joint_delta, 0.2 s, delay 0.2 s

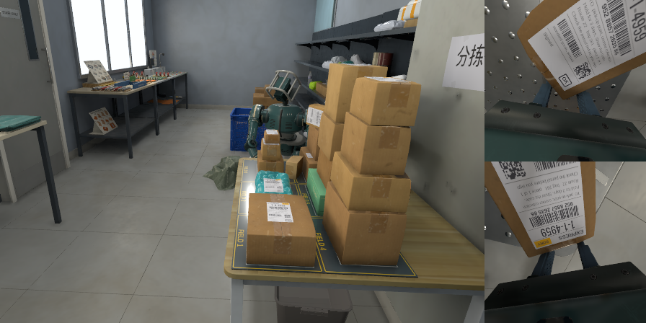R joints 56 -5 -122 50 66 -55 23, 414 -17 207, 11 -15 -98, 80 -58 18, 44. L joints 56 10 -115 47 79 -48 -31, 464 136 202, 0 6 -100, -98 -18 -1, 44. Torso joints 22. Base. Camera 2495 503 1307, -89 -31 -34, -33 94 3

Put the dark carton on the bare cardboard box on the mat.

R623585517714502452508501 L591559508712466425669494 B500500500
